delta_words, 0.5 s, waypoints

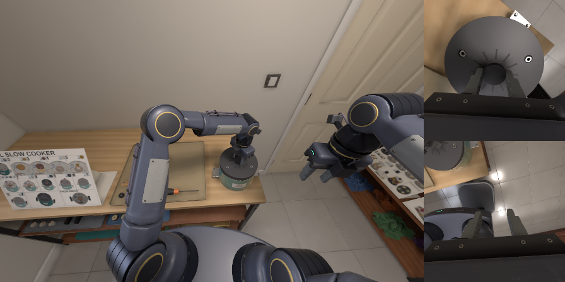R 295 371 200, 0 100 0, 99 0 -11, 48. L 134 574 405, 0 100 0, 52 0 -86, 42. Base. Camera 1593, 0 74 68, 100 0 0

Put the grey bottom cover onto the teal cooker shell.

L down 5 close 12 B500500500
